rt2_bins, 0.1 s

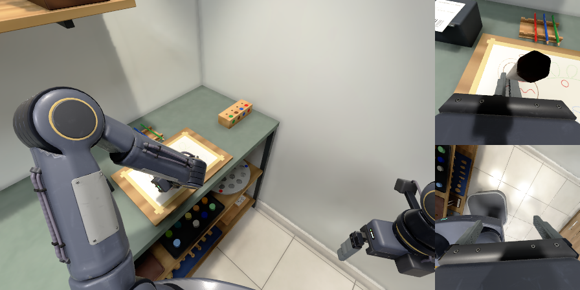R 241 -271 165, 0 0 -100, 0 -100 0, 110. L 430 307 43, 30 71 -64, 92 -39 0, 6. Base. Camera 51 16 627, 69 14 -71, 20 -98 0

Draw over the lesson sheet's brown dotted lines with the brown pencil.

0 128 128 128 128 128 128 0 137 135 129 128 128 128 255 128 128 128
